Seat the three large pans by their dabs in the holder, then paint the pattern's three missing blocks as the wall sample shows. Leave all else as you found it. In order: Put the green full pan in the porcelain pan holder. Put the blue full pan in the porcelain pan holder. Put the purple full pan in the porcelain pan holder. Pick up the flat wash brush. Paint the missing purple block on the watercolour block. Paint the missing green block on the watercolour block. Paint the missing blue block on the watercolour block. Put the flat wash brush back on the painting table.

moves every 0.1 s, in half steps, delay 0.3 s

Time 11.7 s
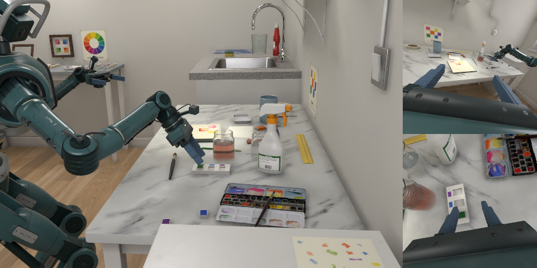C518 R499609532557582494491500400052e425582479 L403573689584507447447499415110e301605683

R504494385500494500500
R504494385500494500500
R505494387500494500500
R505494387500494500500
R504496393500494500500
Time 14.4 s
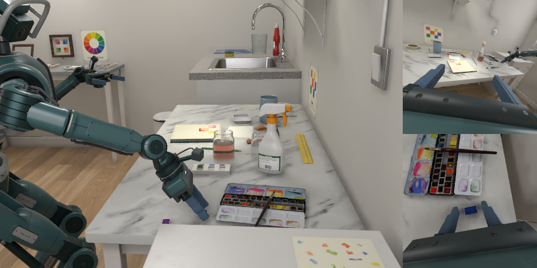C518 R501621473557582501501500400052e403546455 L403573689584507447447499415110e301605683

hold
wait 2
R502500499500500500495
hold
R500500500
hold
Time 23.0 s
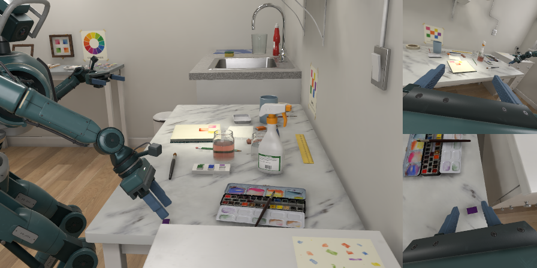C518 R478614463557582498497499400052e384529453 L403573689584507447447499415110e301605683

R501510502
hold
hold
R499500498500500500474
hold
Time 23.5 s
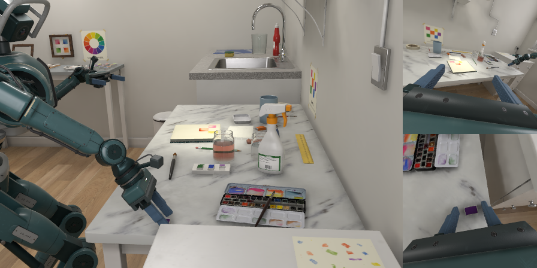C518 R478621463557582499497500400052e387532452 L403573689584507447447499415110e301605683

hold
hold
hold
hold
hold
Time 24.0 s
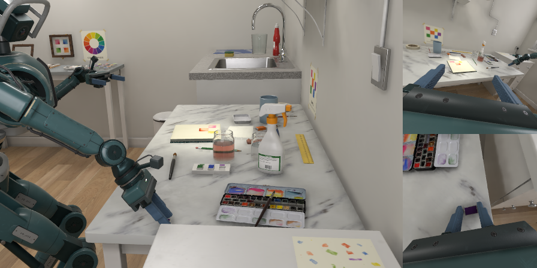C518 R478621463557582499497500400033e387532452 L403573689584507447447499415110e301605683

R500498500500500500495
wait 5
R500488500
R503472503
R516456512
R531452525
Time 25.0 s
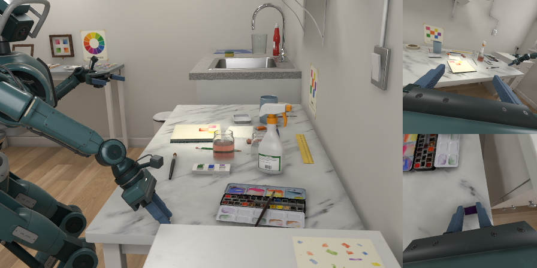C518 R478621463557582499497500400029e387532452 L403573689584507447447499415110e301605683

R555464543500502500500
R574484561
R585496570500504500500
R588498572
R588498574499504498500
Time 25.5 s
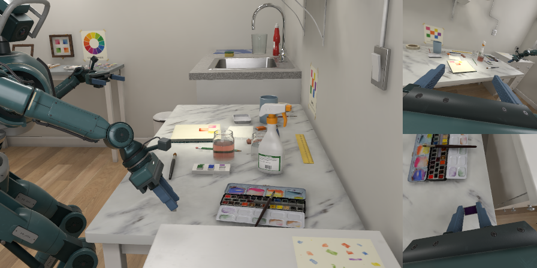C518 R485611468557582499497500400029e388532452 L402573689584507447447499415110e301605683

R587498578499504498500
R577498587
R563498595500502500500e575574565
R545496604499504498500e568554567
R530496610499504498500e559538565
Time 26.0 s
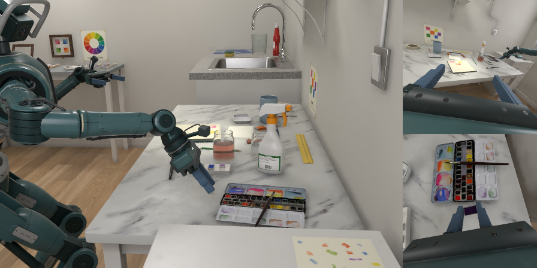C518 R508610487557582497494500400029e409557458 L403573689584507447447499415110e301605683

R510498613
R498496615500502500500
R489496613500502500500
R485500607500502500500
R488510588500502500500
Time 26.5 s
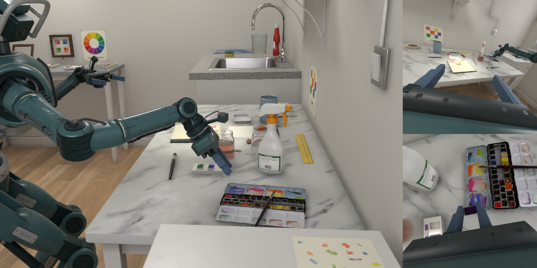C518 R519609512557582495491500400029e426572475 L403573689584507447447499415110e301605683

R492522562
R494528533
R497528511
R501518502
R500508500
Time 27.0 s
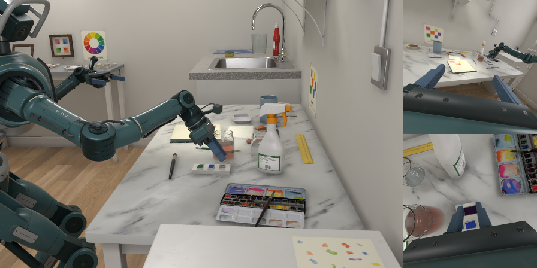C518 R516611540557582494489500401029e434577489 L403573689584507447447499415110e301605683

hold
R499500498
hold
hold
hold
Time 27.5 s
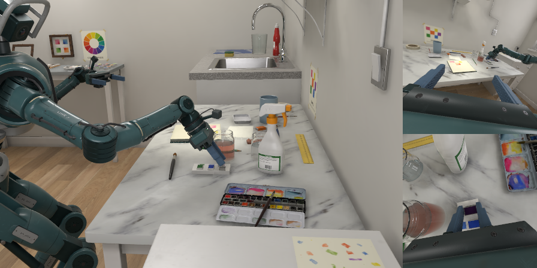C518 R516615542557582494489500401029e434579490 L403573689584507447447499415110e301605683

R502502499500502500500
R506504498
R506506498
R503508497
R500510500
R500510500
R500508500
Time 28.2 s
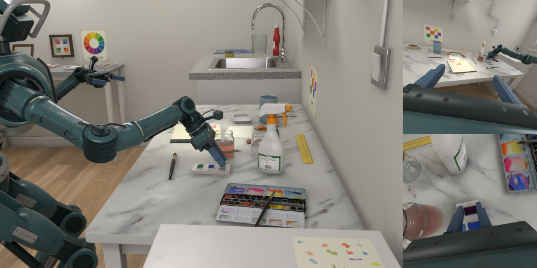C518 R517616541557582493488500401029e434579491 L403573689584507447447499415110e301605683

R500508500
R500508500
hold
hold
R500502500500500500513
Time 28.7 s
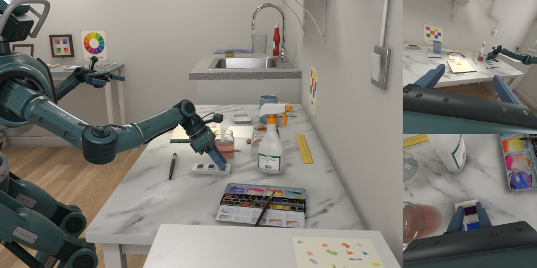C518 R517618541557582494488500401029e434580491 L403573689584507447447499415110e301605683

hold
hold
hold
hold
hold
R500490500
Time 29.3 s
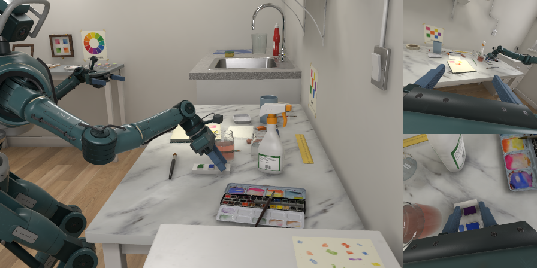C518 R517618541557582494488500401042e434580491 L403573689584507447447499415110e301605683

R500478500
R502452499
R502434501
R502420501
R500414500
R500410500
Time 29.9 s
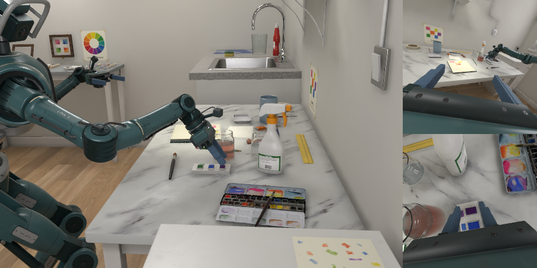C518 R517611541557582494489500401042e434578491 L403573689584507447447499415110e301605683

R502410499
R502412501
R501412502
R501418502
R500428500
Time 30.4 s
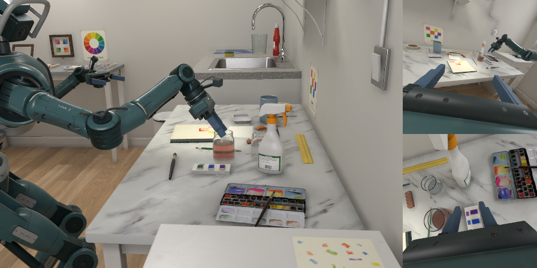C518 R517588541557582494489500401042e438570492 L403573689584507447447499415110e301605683

R502446499
R500466500
R500486500
hold
hold
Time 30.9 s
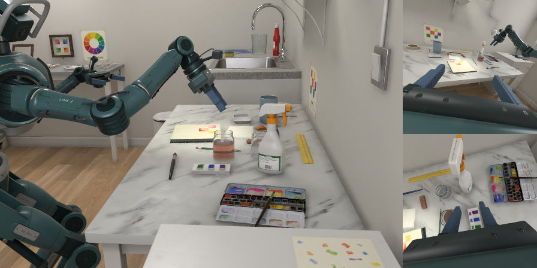C518 R517569541557582494489500401042e441562497 L403573689584507447447499415110e301605683

hold
B506501503
B517503508
B530505513
B541507518
B550509522
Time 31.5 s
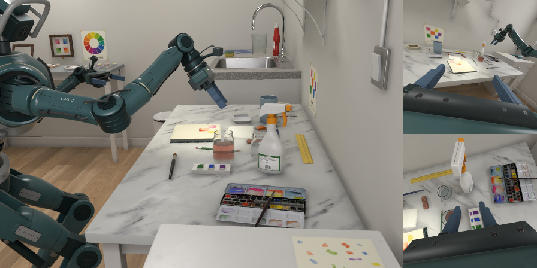C518 R518568543557582494489500401042e442561498 L403573690585507447447499415110e301605683

B557511525
B562512527
B564513528
B564513528
B561512528
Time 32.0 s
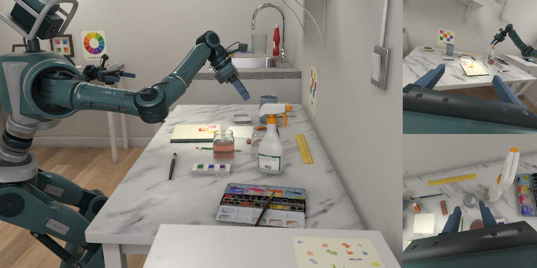C518 R538568568557582498496500400042e466561519 L413573708588507453453499412110e312605694

B556511526
B549509522
B540507517
B529505513
B517503508
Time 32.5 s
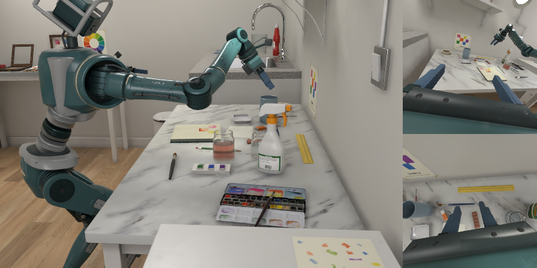C518 R566569614557582504507500400042e497561553 L427573738593507463463499407110e327605711

hold
hold
hold
hold
hold
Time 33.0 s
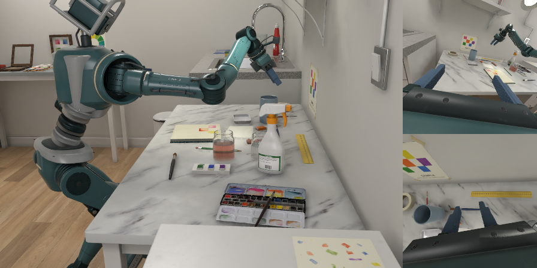C518 R574569628557582506510500401042e510561568 L430573748594507466466499406110e332605719

hold
R500506500500506504494
R500514500500516510500
R500526502503528520500
R498536502503542528500e506480546
R498546502506554536500
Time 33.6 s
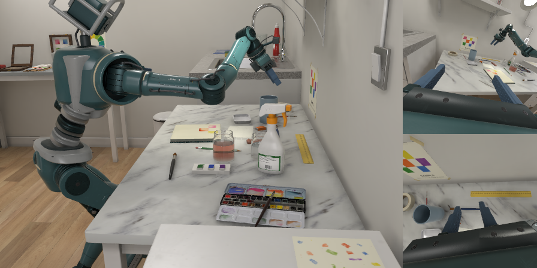C518 R574569627556583505509500400038e509561568 L430573747594507466466499406110e332605719

R498550502510560540500
R498554506516562539500
R498552510520564537500
R499552512524564537500
R501552514528564533500
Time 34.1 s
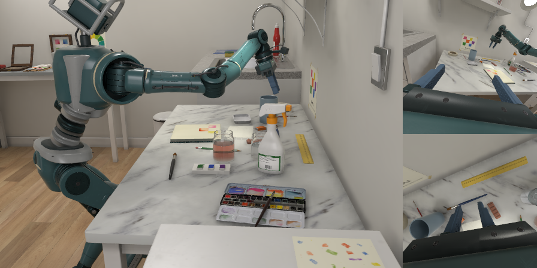C518 R573579628530595492468502405036e510558582 L430573747594507466466499406110e332605719

R501550516531564529500
R505550516533564525500
R507550518537564520500
R511550520541564516500
R515548517543564510500
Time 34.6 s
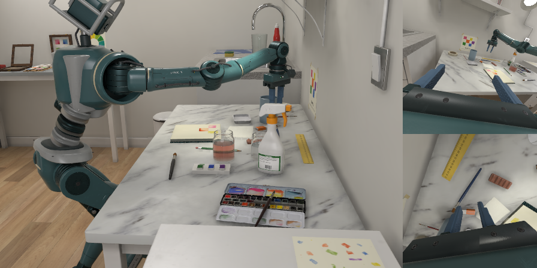C518 R573593631497600509420502440036e509554595 L430573747594507466466499406110e332605719

R515546517542562506500
R511550512534550504500
R508554508526536503500
R504548506514520501500
R502536502506508500500
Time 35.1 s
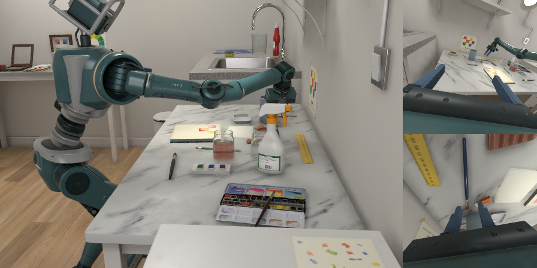C518 R576606637500588547400502496036e508571582 L430573747594507466466499406110e332605719

R500518502
hold
hold
hold
hold
